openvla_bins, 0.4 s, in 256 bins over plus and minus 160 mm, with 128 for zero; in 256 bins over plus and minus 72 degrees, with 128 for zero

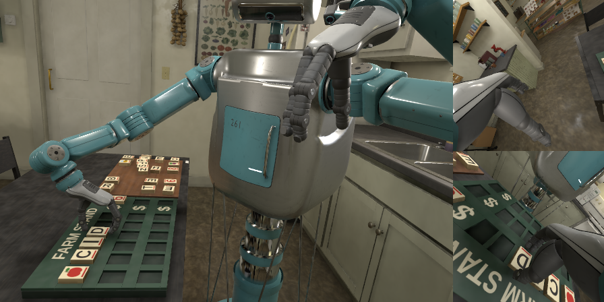R -344 204 779, -9 96 27, 99 5 13, 54, tips 15 11 125, 21 80 125, 4 81 125. L 113 -33 348, -9 96 27, 73 -12 68, 96, tips 15 12 123, 21 -106 124, 4 -106 125. Base. Camera 1234, 9 -96 -27

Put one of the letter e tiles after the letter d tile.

111 95 168 126 155 135 160 128 129 128 128 128 128 128 128 128 128 128 128 128 128 128 255 128 128 128 128 128 128 128 128 128 128 128 128
